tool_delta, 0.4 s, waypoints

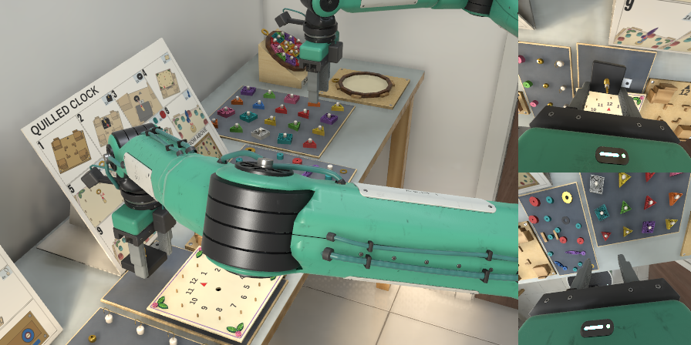R 111 617 1242, 0 100 0, 43 0 90, 50. L -192 700 807, 0 100 0, 49 1 87, 55. Base. Camera 768, -1 55 83, 100 3 0

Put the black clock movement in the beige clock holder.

R500501500 L471601493500500434490 B500500500
